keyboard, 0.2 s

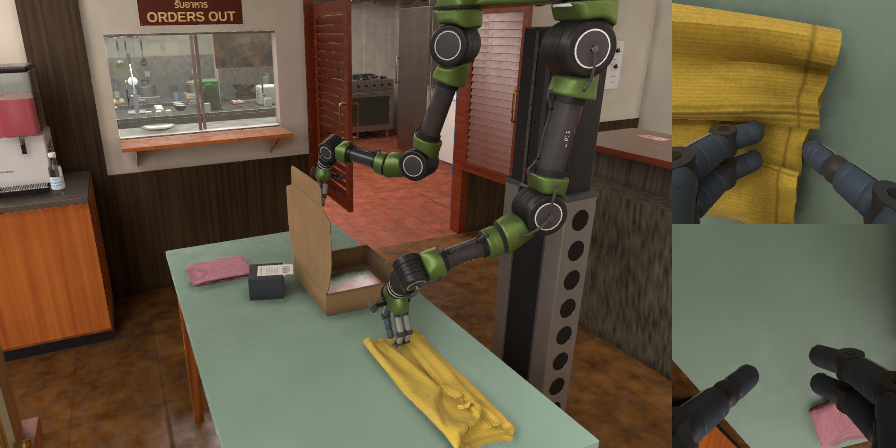R -84 620 1943, -22 97 -10, 16 -6 -98, 37, tips 0 -27 146, 12 27 147, -12 27 147. L 142 787 1259, 0 100 0, -42 0 91, 28, tips 0 22 145, 12 -23 146, -12 -23 146. Base. Camera 805, -1 34 94, 100 2 0

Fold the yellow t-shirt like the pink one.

L> d1 f1 s1 x8 thumb 0 -3 0 index 0 3 0 middle 0 2 0
